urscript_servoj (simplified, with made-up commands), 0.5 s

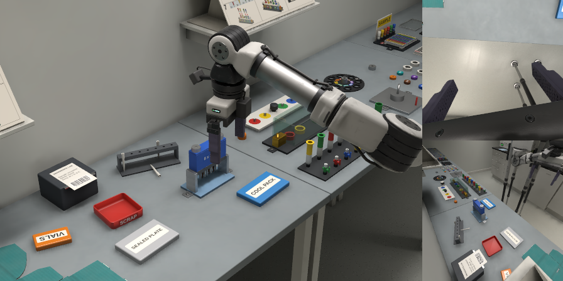R joints -80 111 73 79 -108 -110 -5, 666 327 347, 0 0 -100, 0 -100 0, 110. Torso joints 669. Base. Camera 180 1372 1038, 39 -77 -51, -89 -45 0
servoj([-1.3998, 1.9338, 1.2696, 1.3734, -1.8895, -1.9186, -0.0852])
rq_move(0)
set_torso([0.669])
set_base([0.000, 0.000, 0.0000])

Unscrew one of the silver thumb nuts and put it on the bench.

servoj([-1.4024, 1.9345, 1.2682, 1.3747, -1.8901, -1.9191, -0.0849])
set_base([0.120, -0.069, -0.1948])
